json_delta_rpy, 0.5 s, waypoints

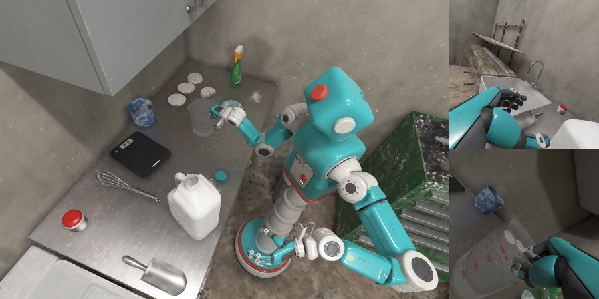R 251 -398 1031, 12 -40 -91, 27 -87 42, 0, tips 10 26 82, 14 34 83, 3 34 82, -8 40 79, -18 47 72. L 369 164 1172, 52 -82 -26, -85 -53 0, 50, tips 10 -1 82, 14 -61 83, 2 -61 83, -8 -61 80, -18 -61 71. Camera 547 274 1748, -30 -54 -79, -91 41 7

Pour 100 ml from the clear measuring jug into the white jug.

{"right": {"position": {"x": -13.7, "y": -9.8, "z": 0.7}, "rotation": {"roll": -0.3, "pitch": -0.4, "yaw": 23.0}, "thumb": {"thumb_x": 3.2, "thumb_y": 24.0, "thumb_z": -13.4}, "index": {"index_x": -1.5, "index_y": -14.6, "index_z": -7.3}, "middle": {"middle_x": 0.4, "middle_y": -4.6, "middle_z": -2.9}, "ring": {"ring_x": 0.0, "ring_y": -1.0, "ring_z": -0.4}, "little": {"little_x": 0.0, "little_y": -0.2, "little_z": 0.0}}, "left": {"position": {"x": -0.1, "y": 0.1, "z": 0.1}, "thumb": {"thumb_x": 0.1, "thumb_y": 0.0, "thumb_z": 0.0}, "little": {"little_x": -0.2, "little_y": -1.0, "little_z": -0.5}}}
